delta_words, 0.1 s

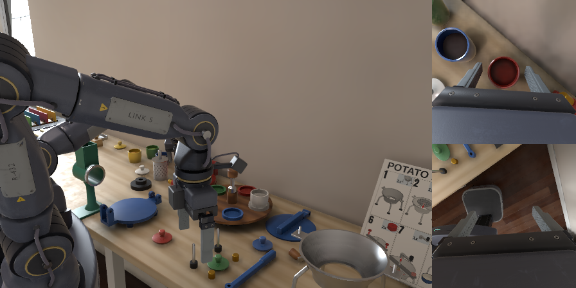R -37 435 673, 0 100 0, 40 0 -92, 110. L -137 642 1587, 5 88 47, 99 0 -11, 84. Base. Camera 687, 0 34 94, 100 -1 0

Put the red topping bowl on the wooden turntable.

R right 0 L down 8 close 31 B500500500
